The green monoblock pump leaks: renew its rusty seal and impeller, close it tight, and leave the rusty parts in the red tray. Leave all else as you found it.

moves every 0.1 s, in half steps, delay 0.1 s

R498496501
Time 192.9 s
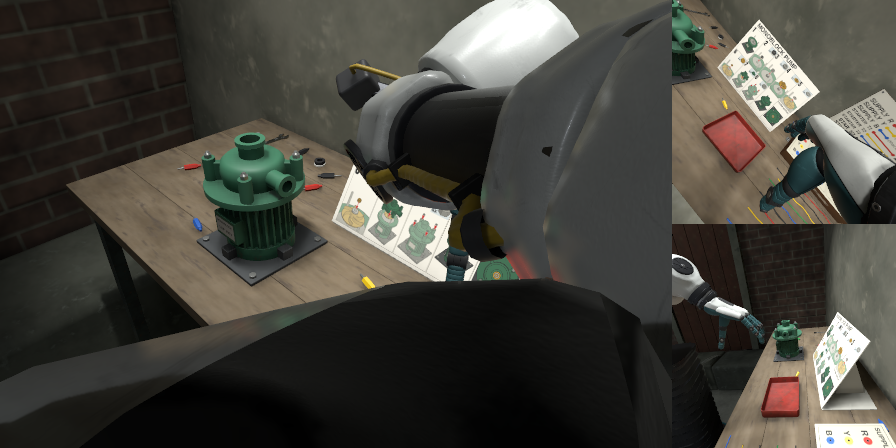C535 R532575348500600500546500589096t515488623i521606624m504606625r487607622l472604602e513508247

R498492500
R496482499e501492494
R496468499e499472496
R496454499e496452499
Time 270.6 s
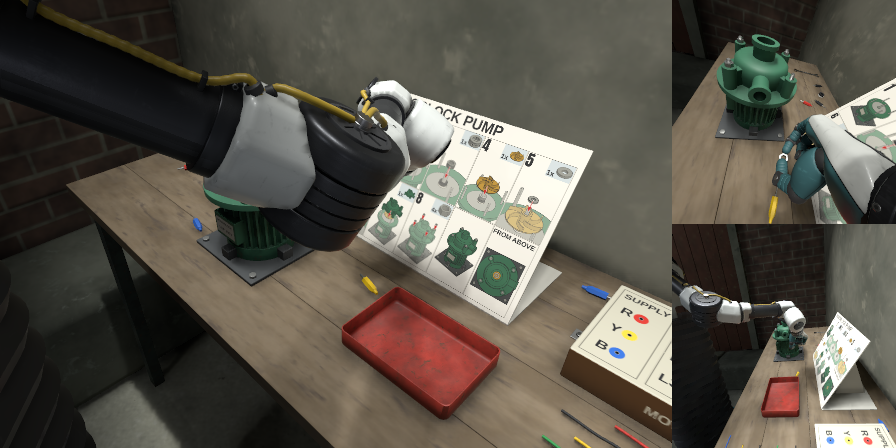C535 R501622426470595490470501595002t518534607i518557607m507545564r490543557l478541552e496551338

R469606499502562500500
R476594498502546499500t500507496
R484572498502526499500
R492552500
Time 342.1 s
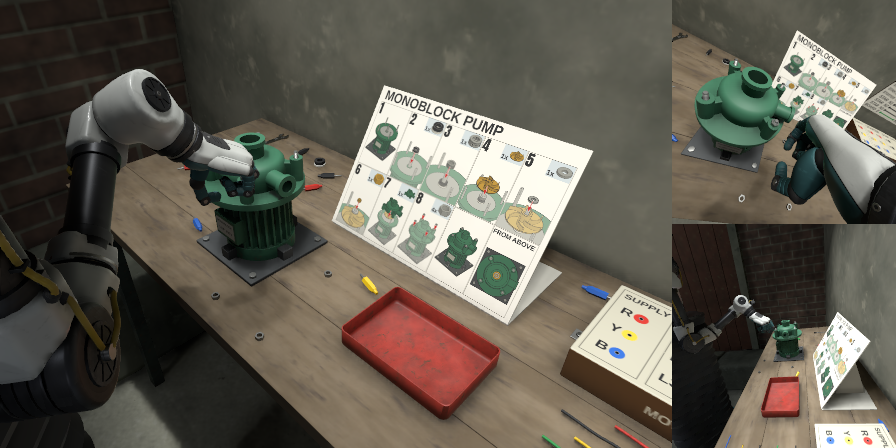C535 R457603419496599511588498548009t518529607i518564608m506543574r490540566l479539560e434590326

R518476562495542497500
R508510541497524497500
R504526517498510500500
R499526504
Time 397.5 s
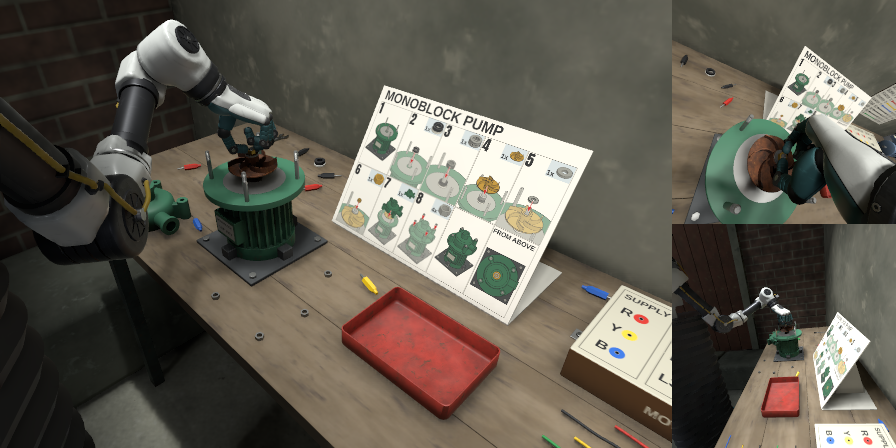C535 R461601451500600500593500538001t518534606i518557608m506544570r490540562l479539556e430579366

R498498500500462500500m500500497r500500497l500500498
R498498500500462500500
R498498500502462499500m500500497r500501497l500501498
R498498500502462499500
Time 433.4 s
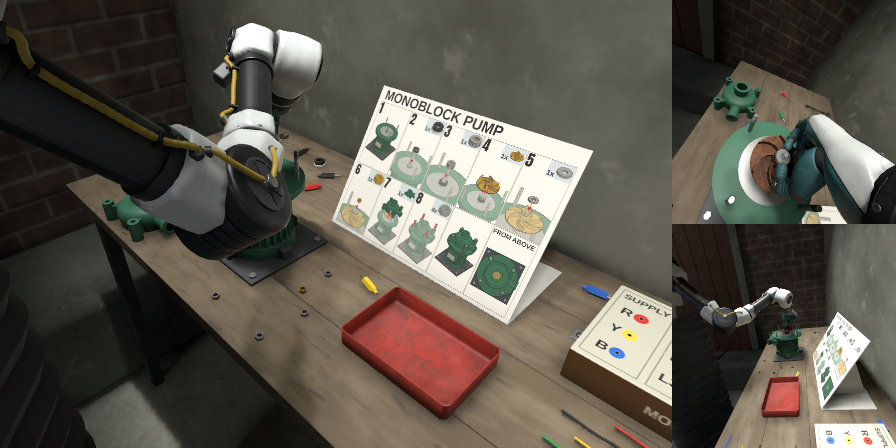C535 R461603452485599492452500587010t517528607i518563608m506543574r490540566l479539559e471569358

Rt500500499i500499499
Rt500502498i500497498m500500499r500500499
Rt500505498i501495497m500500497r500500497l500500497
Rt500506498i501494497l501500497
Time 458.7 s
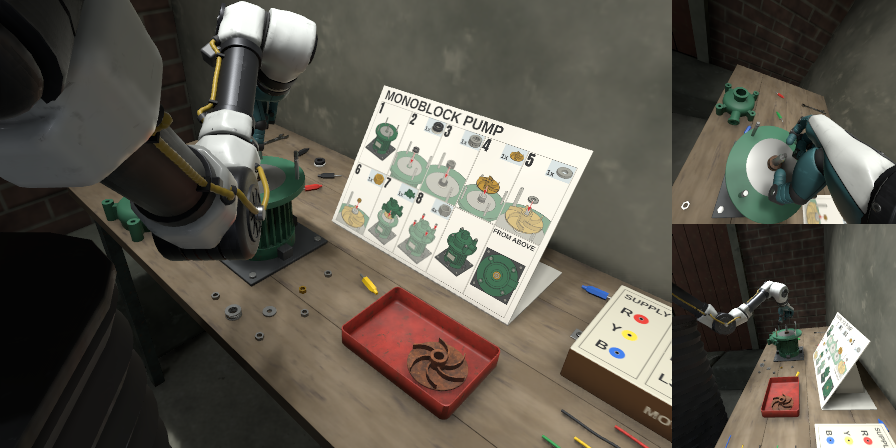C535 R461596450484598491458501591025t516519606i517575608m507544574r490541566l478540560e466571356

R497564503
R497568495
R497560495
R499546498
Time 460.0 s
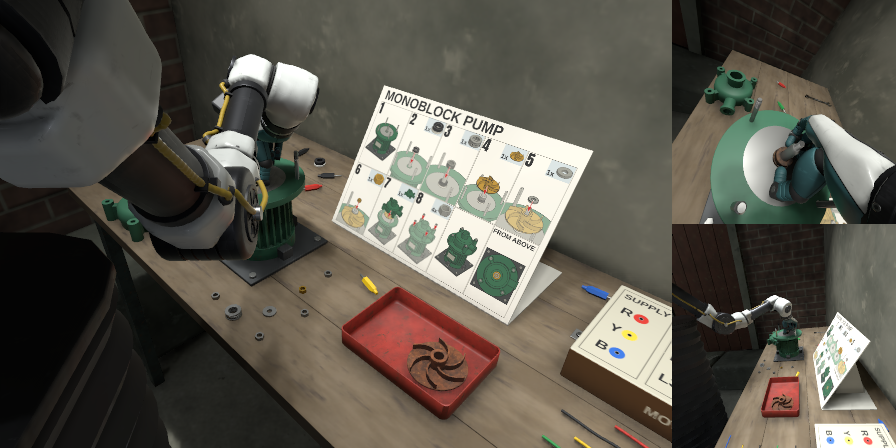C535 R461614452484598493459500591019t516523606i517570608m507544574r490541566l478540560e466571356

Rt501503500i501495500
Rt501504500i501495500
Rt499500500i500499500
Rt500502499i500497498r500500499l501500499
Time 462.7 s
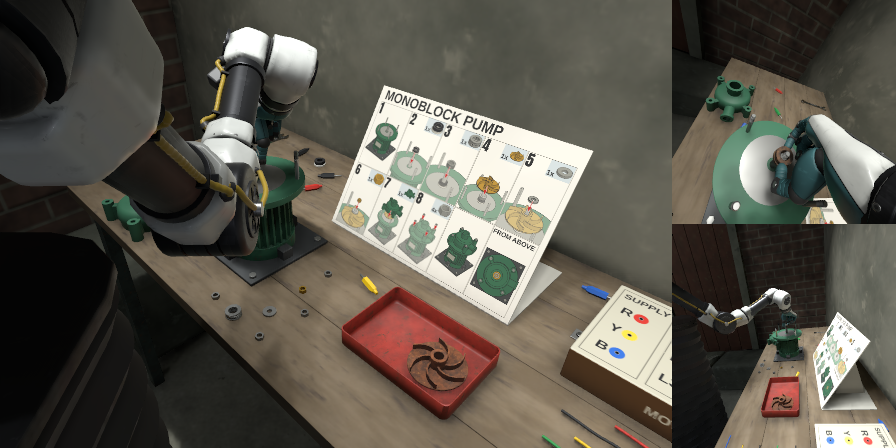C535 R461603452484598493459500591013t517527607i517565608m507545563r489542556l478542551e466570357

R515446481500506500500
R540468456500514500500
R564492433500520500500
R575512422500522500500
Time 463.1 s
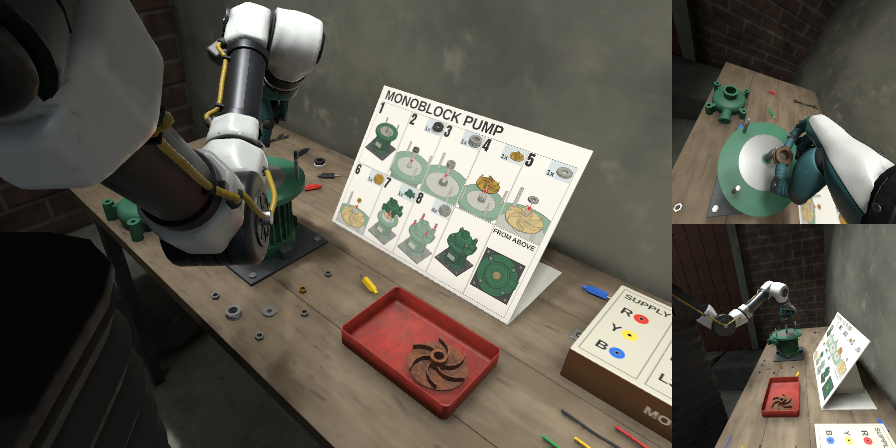C535 R466594446484599494466500594013t517527607i517565608m507545563r489542556l478542551e469572355

R573524423500522500500
R568534426498522500500
R568540426498522500500
R565542428500522500500
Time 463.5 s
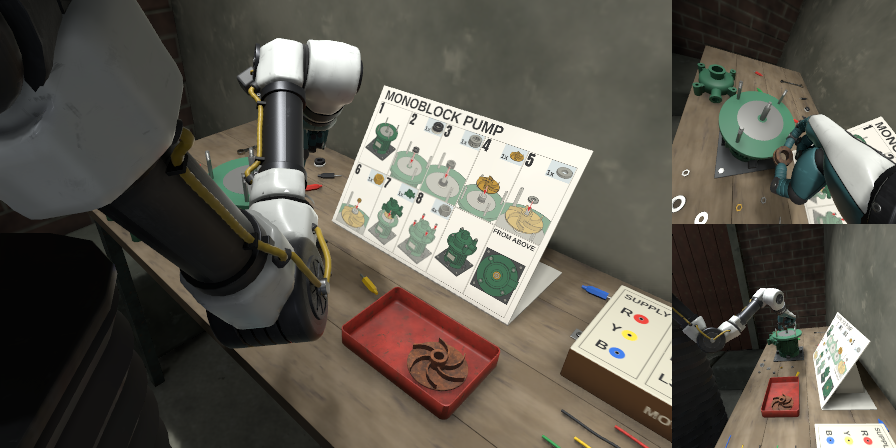C535 R482600430483599497482500598013t517527607i517565608m507545563r489542556l478542551e483580337

R565544428500522500500
R563546429500522500500
R565552428500522500500
R562552431500520500500
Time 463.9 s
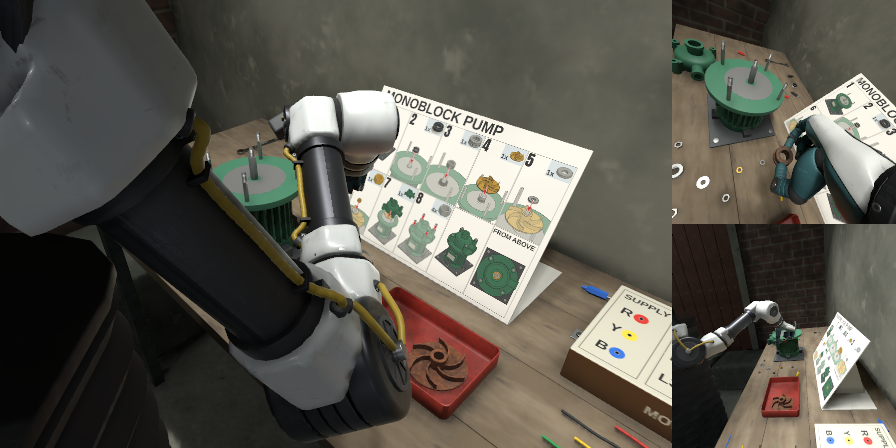C535 R497611415483599500499500600013t517527607i517565608m507545563r489542556l478542551e499581316

R562554431500520500500
R560556432500520500500
R558560432500522500500
R556562433500522500500
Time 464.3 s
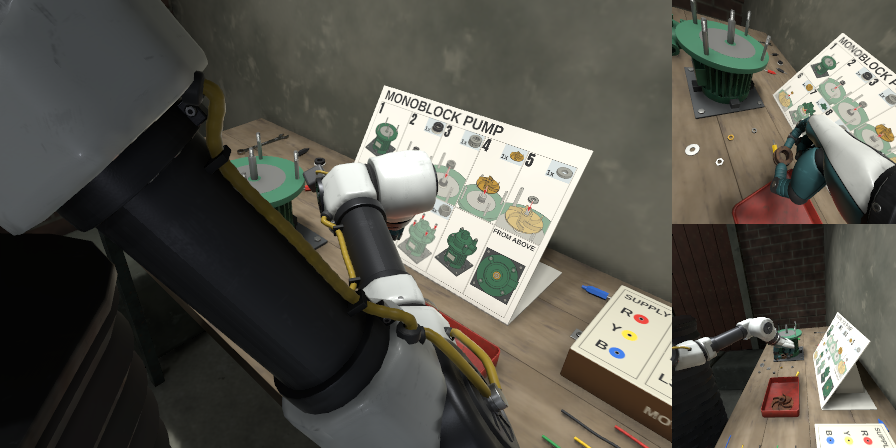C535 R511623401483598502513500599013t517527607i517565608m507545563r489542556l478542551e512574297

R550560438500520500500
R539548452499514498500
R527534467499510498500
R512516484
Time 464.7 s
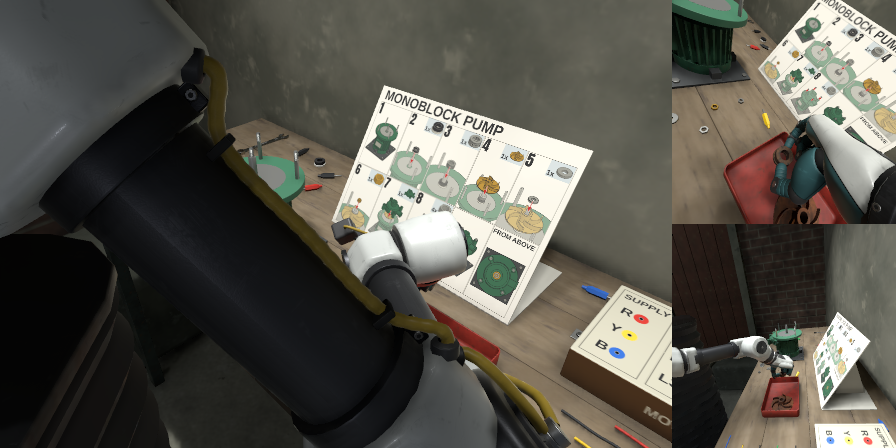C535 R521635389483599504526500597013t517527607i517565608m507545563r489542556l478542551e516568286

hold
hold
hold
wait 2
R497498503
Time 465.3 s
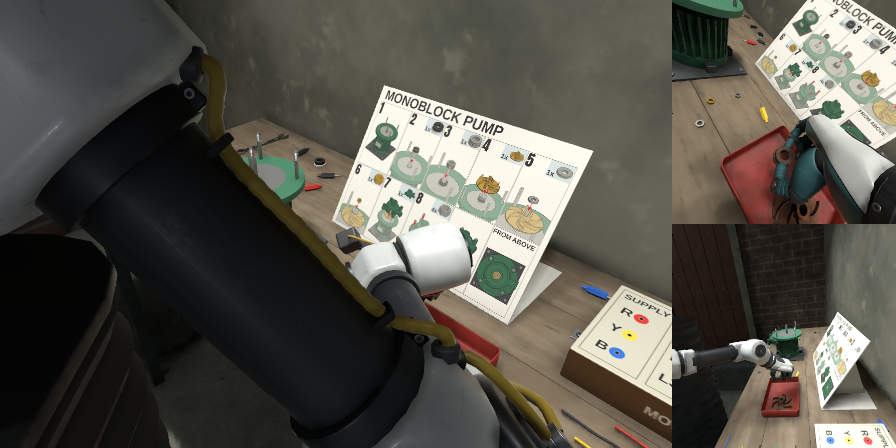C535 R522636388484599505527500596013t517527607i517565608m507545563r489542556l478542551e516568284

hold
hold
hold
R494518500
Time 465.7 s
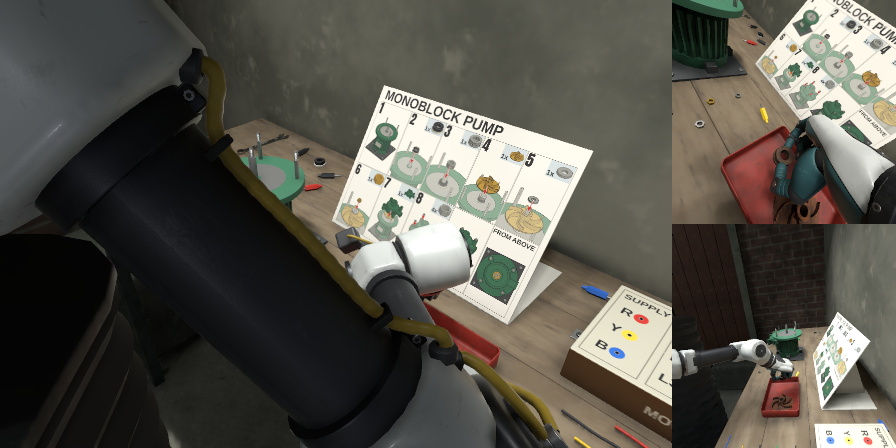C535 R522636388484599504527500596013t517527607i517565608m507545563r489542556l478542551e516568285

R489538501
R489552501
R494554500
R496544501
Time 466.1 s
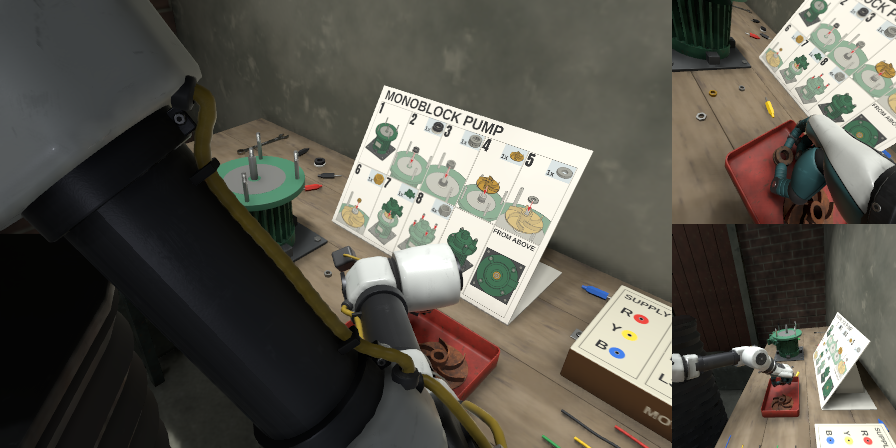C535 R520645388483599504527500596013t517527607i517565608m507545563r489542556l478542551e510573286

R498530501
R498514500
hold
hold
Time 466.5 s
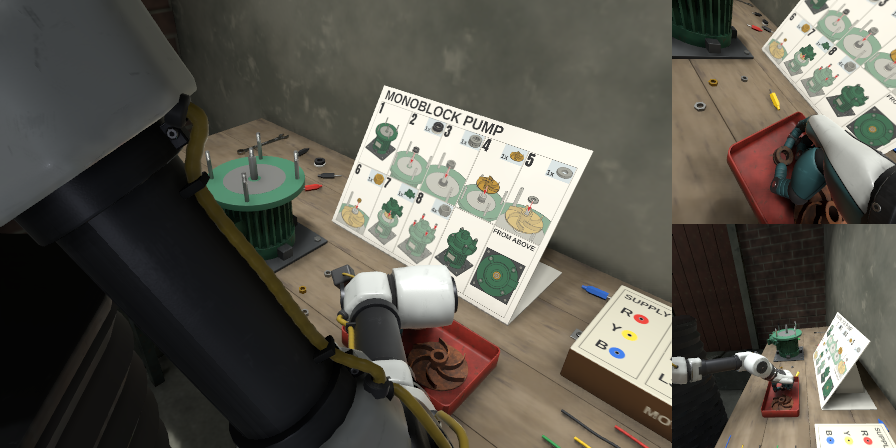C535 R520651388483599505527500596013t517527607i517565608m507545563r489542556l478542551e505577288

Rt499503498i501495498
Rt499500500i500499500
Rt500498500i500502500
Rt500495501i500504500
Rt499493500i499508500m500499503r500499502l500499501
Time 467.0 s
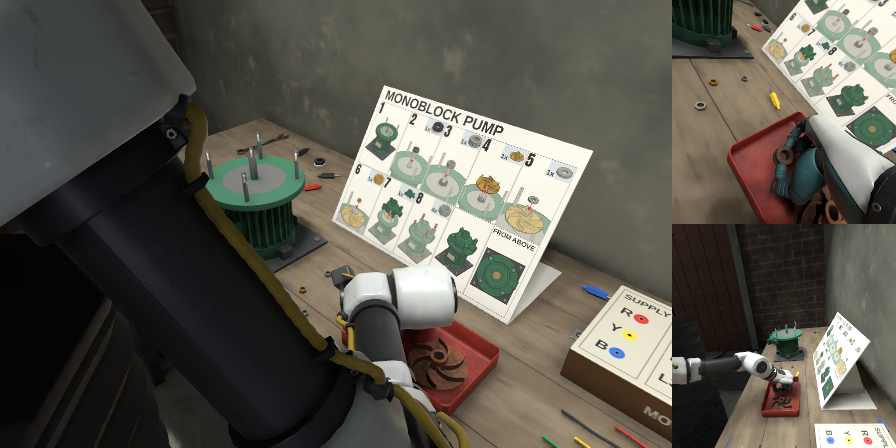C535 R520651388484599505527500596014t517526607i517566608m507545563r489542556l478542551e505577288

Ri499507499m500499506r501497503l501497503
Ri499504499m500500506r500499506l501498505
Rt500500499m500500506r500499504l501499503
R498486501t500499500i500501500m500500505r500500503l500500502
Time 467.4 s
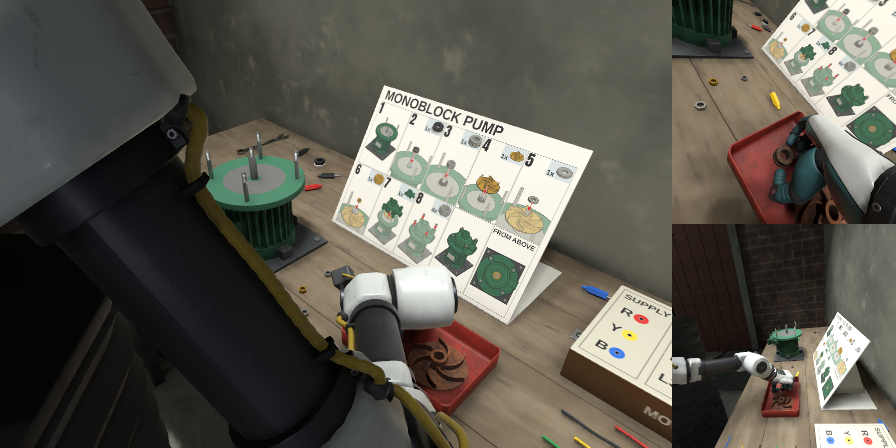C535 R520651388484599504527500596024t516520607i516574608m507544568r490540560l479539554e505577288

R498464501m500500504r500500502l500500502
R504444501500508500500r500500502
R512430501500520500500r500500502
R524426502500536500500r500500502l501500502
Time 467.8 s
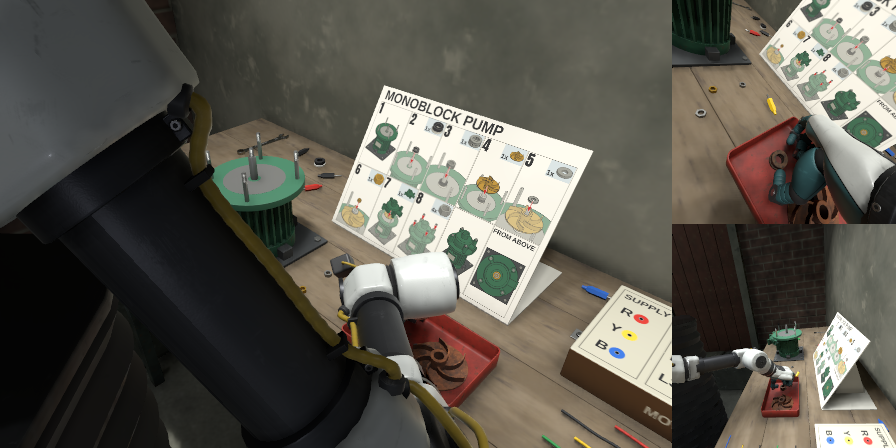C535 R521644388484599505529500596025t516519607i516575607m507544573r490540563l478539557e509574286

R537422501500552500500r500500502
R544424498500562500500
R550424498500568500500m500500501r500500501l500500501
R554424499500572500500
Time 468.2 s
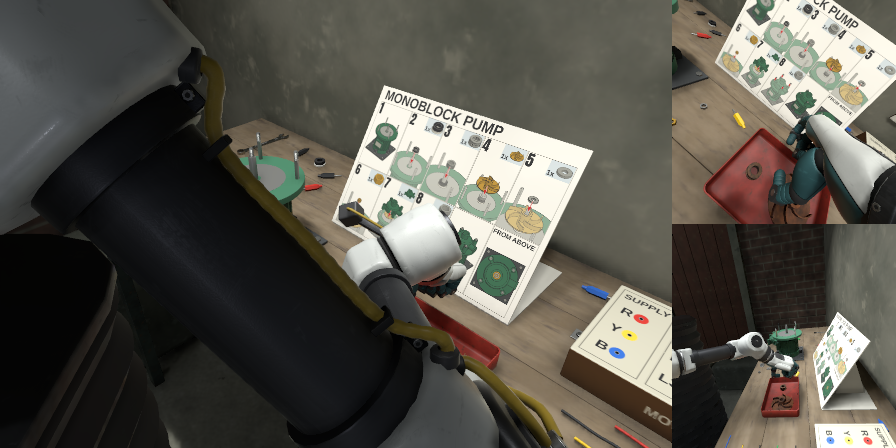C535 R528629388486599510560500580026t516519607i516575607m507544574r490540566l479539559e517567283

R558426498500572500500
R559428496500570500500
R562430493498570500500
R566434490498570500500
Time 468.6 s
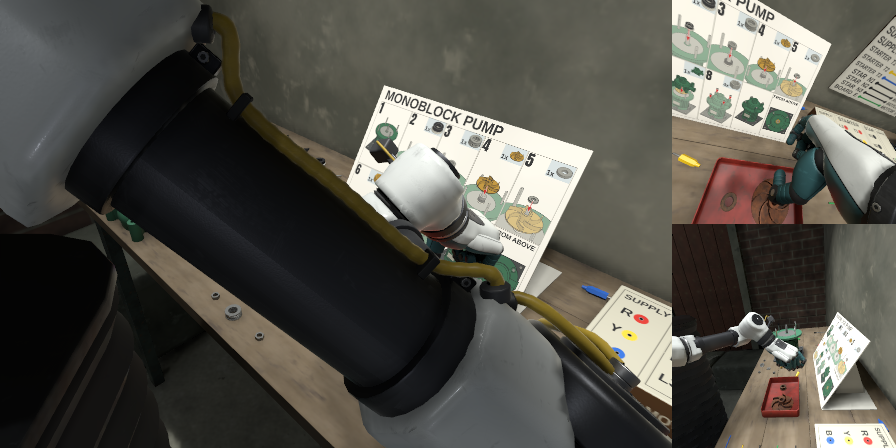C535 R541614387493598517592500540026t516519607i516575607m507544574r490540566l479539559e525559288

R573440489498570500500
R571456489498562500500
R559474488498548500500
R540488489498532500500
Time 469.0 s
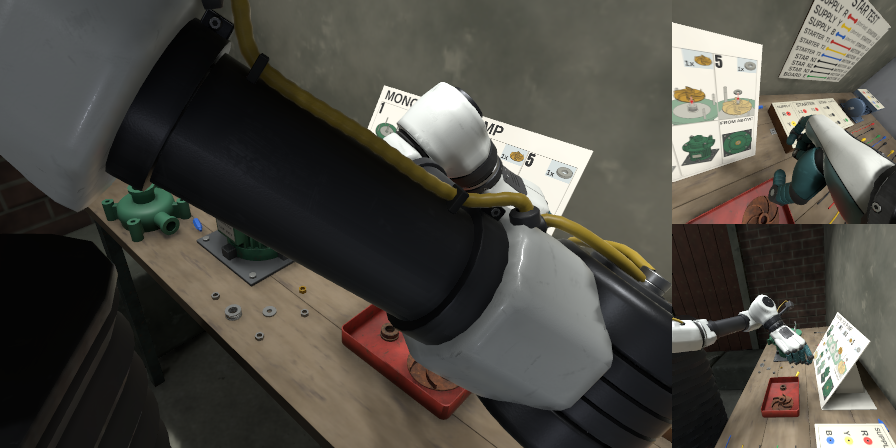C535 R556602385501598518600500492026t516519607i516575607m507544574r490540566l479539559e531554297

R518494494
R502498499500504500500
R498498500
hold
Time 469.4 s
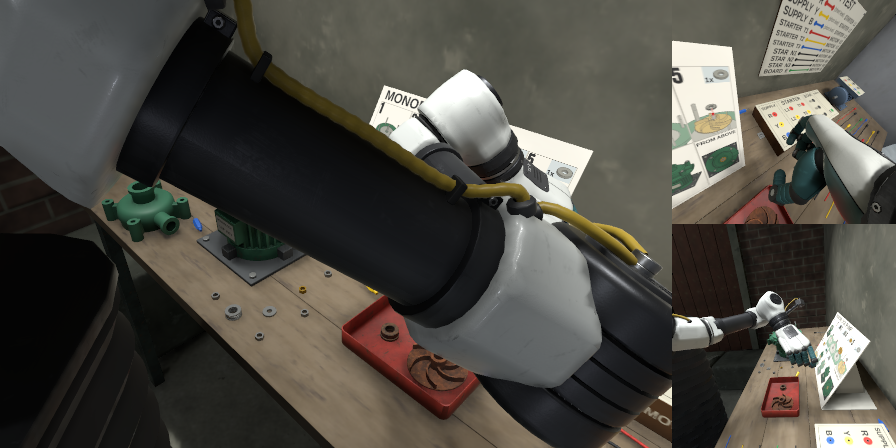C535 R561601384504598517597500478026t516519607i516575607m507544574r490540566l479539559e531554300

B501500501
B504502502
B510504505
B516506509
B521508512
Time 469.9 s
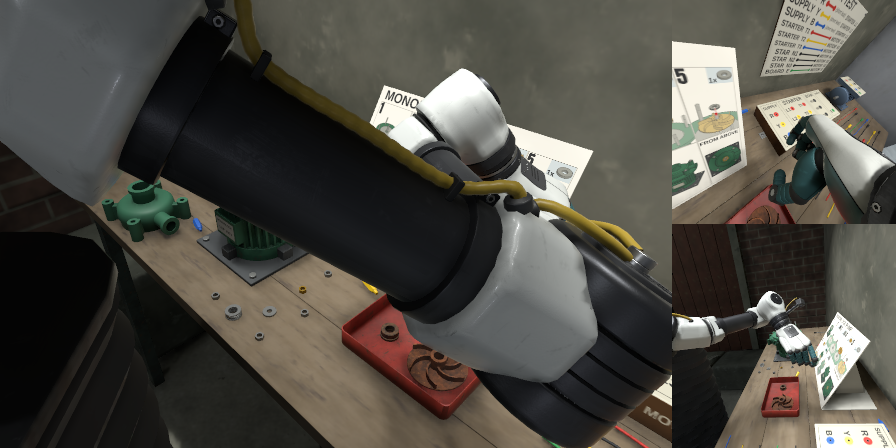C535 R560601386504598518598500478026t516519607i516575607m507544574r490540566l479539559e530554302

B526511515
B531513518
B535514520
B539516523
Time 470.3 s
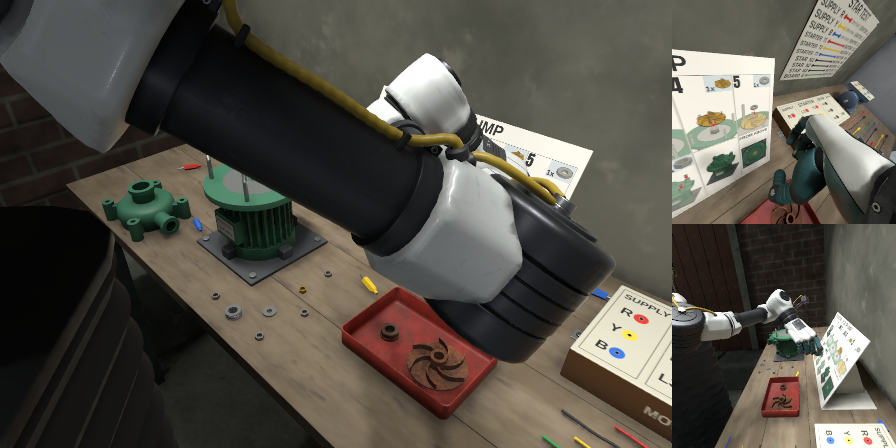C535 R552601403503598517598500483026t516519607i516575607m507544574r490540566l479539559e525554318

B542518525
B547520527
B549520528
B552522530
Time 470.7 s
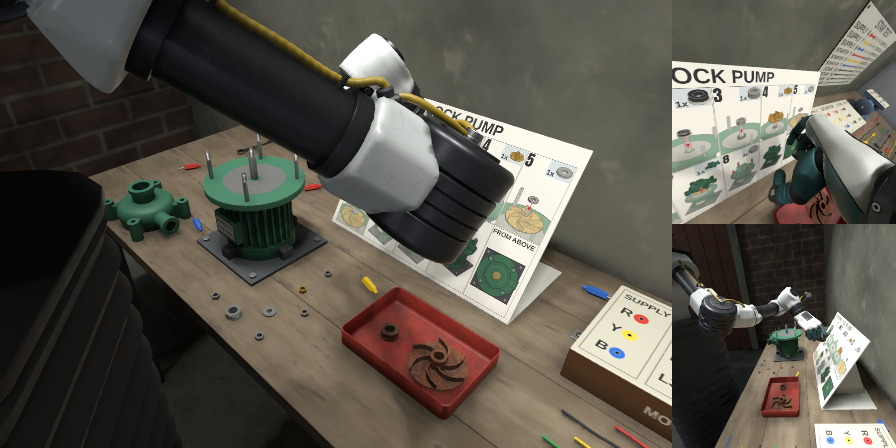C535 R537601430502598518599500490026t516519607i516575607m507544574r490540566l479539559e517554343

B553523531
B553523531
B554523532
B554523532
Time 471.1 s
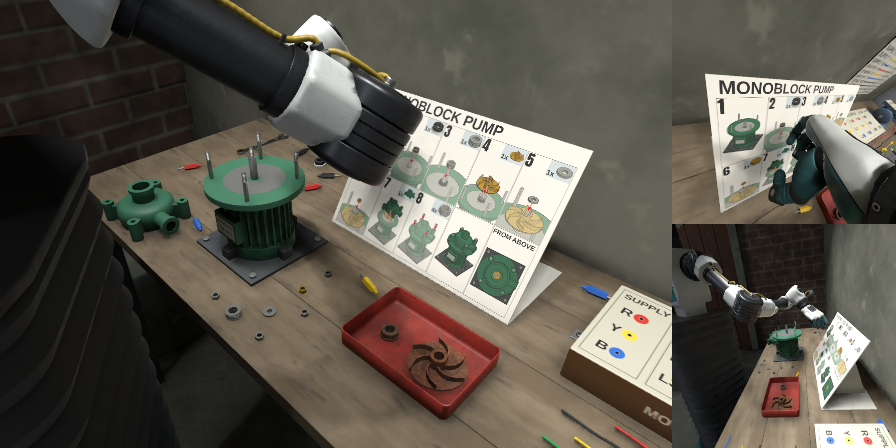C535 R515601464500598518600500499026t516519607i516575607m507544574r490540566l479539559e503554375

B554523532
B553522531
B551521529
B549520528
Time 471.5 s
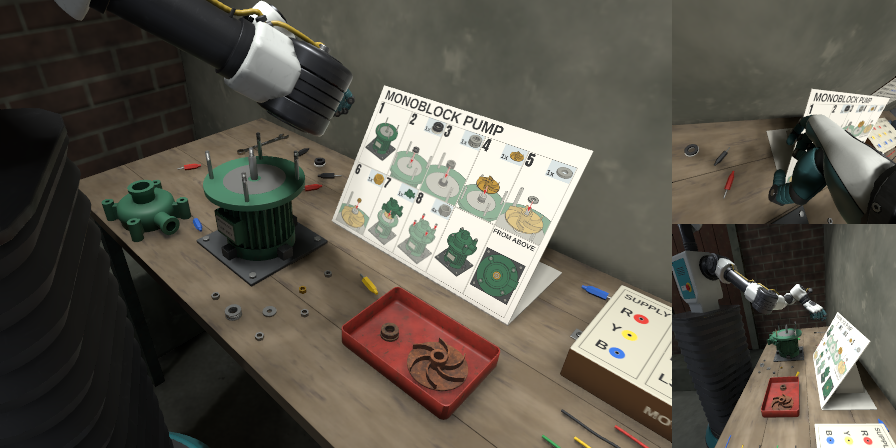C535 R490601495498598517600500508026t516519607i516575607m507544574r490540566l479539559e486554405

B546519527
B542518524
B538516522
B535514520
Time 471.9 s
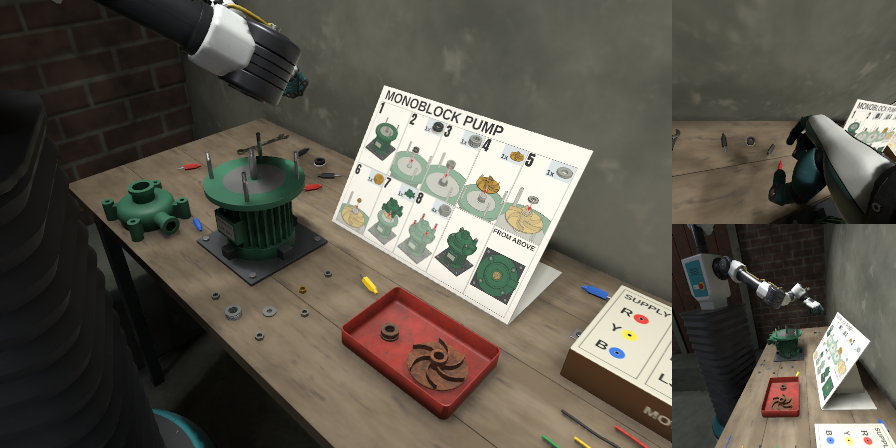C535 R466601520497598517599500516026t516519607i516575607m507544574r490540566l479539559e469554430

B530512518
B525511515
B520508511
B515506508
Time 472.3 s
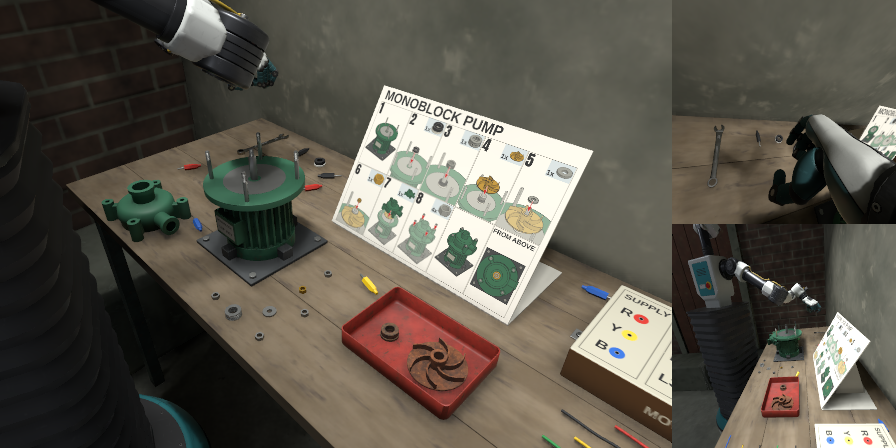C535 R448601536496598517598500521026t516519607i516575607m507544574r490540566l479539559e457554446

B509504505
hold
hold
hold
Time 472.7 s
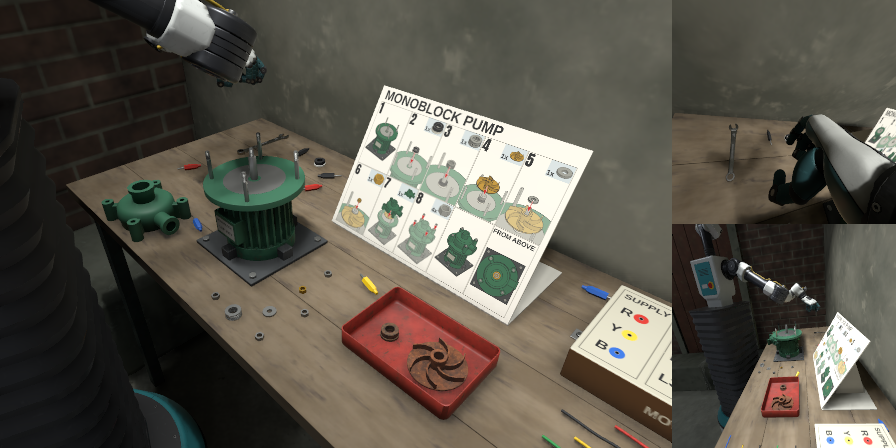C535 R442601541496598517597500523026t516519607i516575607m507544574r490540566l479539559e453553451

R517510496500502500500
R538528497500504500500
R561546495500506500500
R578556493500506500500
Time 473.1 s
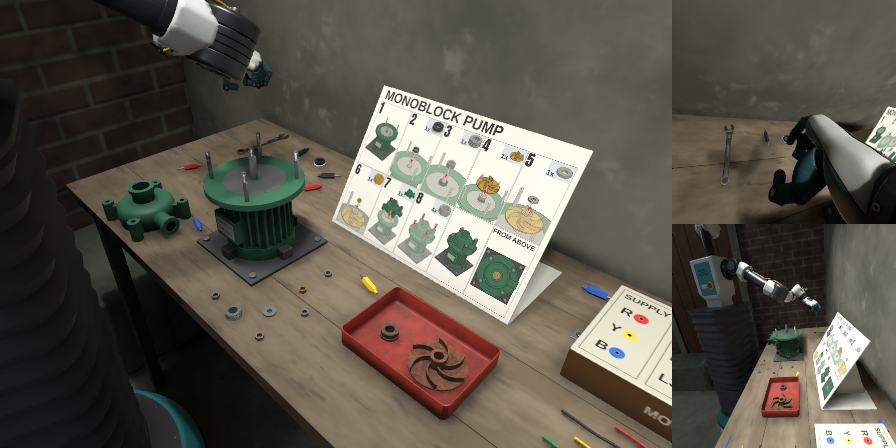C535 R447604540496598517598500522026t516519607i516575607m507544574r490540566l479539559e454552450

R587560489500506500500
R590562487
R586562486
R586566484
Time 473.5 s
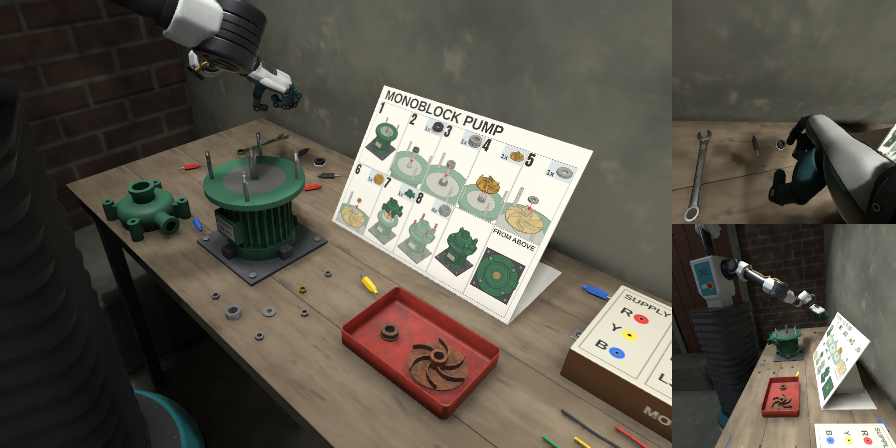C535 R465617538496599517598501518026t516519607i516575607m507544574r490540566l479539559e457548447

R582568485500496498500
R576566486500492498500
R559554488502490499500
R537540491502492499500
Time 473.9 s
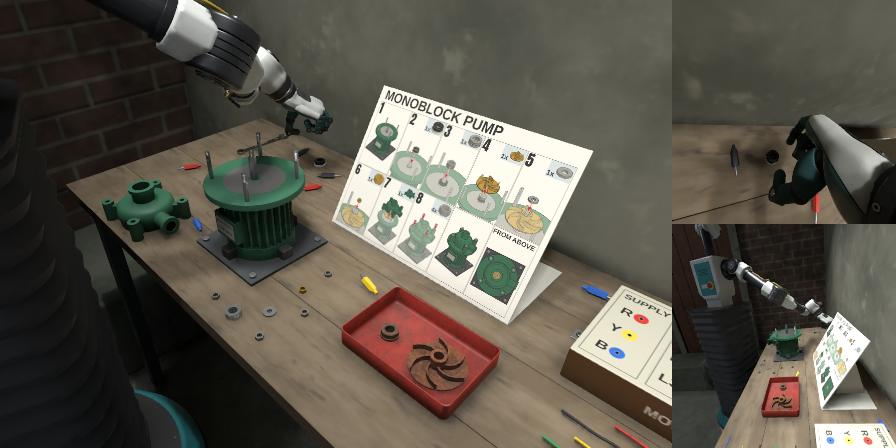C535 R483632535496599516598501521026t516519607i516575607m507544574r490540566l479539559e454555445

R516520494
hold
hold
hold
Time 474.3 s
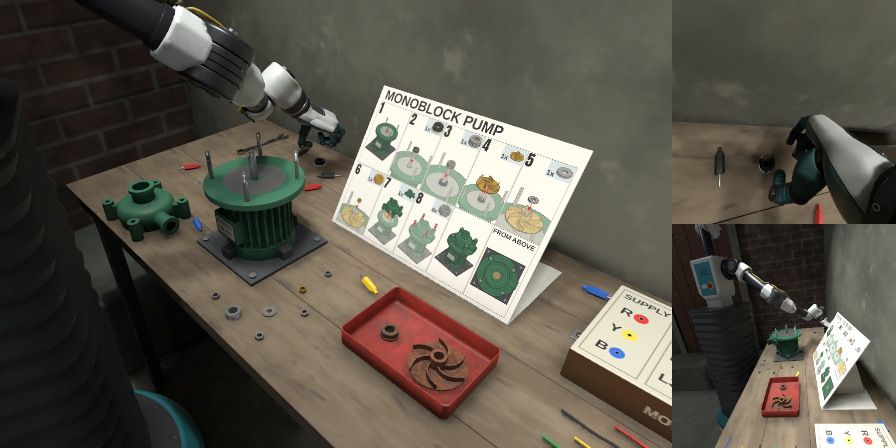C535 R489638534496598517597500524026t516519607i516575607m507544574r490540566l479539559e451558445

R498496500
hold
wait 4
R496516507
R494536515
